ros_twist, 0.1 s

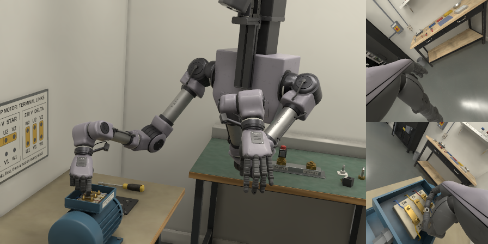R 582 -330 199, 0 0 -100, 74 67 0, 3, tips 15 33 108, 22 57 109, 5 44 65, -12 42 58, -27 39 53. L 564 263 422, 0 0 -100, -80 -61 0, 96, tips 15 12 123, 26 -105 124, 5 -106 125, -16 -106 122, -40 -102 103. Base. Camera 1650 747 883, -81 -53 -26, -56 83 7

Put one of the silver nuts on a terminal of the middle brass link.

right_twist: {linear: {x: 0.000, y: 0.000, z: 0.000}, angular: {x: 0.00, y: 0.00, z: 0.00}}
right_gripper: {position: 0.007}
right_thumb: {thumb_x: 0.000, thumb_y: 0.000, thumb_z: 0.000}
right_index: {index_x: 0.001, index_y: 0.016, index_z: 0.000}
right_middle: {middle_x: 0.000, middle_y: -0.001, middle_z: 0.020}
right_ring: {ring_x: -0.002, ring_y: -0.002, ring_z: 0.016}
right_little: {little_x: -0.002, little_y: -0.001, little_z: 0.011}
left_twist: {linear: {x: 0.000, y: 0.000, z: 0.000}, angular: {x: 0.00, y: 0.00, z: 0.00}}
left_gripper: {position: 0.096}
left_thumb: {thumb_x: 0.000, thumb_y: 0.000, thumb_z: 0.000}
left_index: {index_x: 0.000, index_y: 0.000, index_z: 0.000}
left_middle: {middle_x: 0.000, middle_y: 0.000, middle_z: 0.000}
left_ring: {ring_x: 0.000, ring_y: 0.000, ring_z: 0.000}
left_little: {little_x: 0.000, little_y: 0.000, little_z: 0.000}
cmd_vel: {linear: {x: 0.000, y: 0.000}, angular: {z: 0.00}}
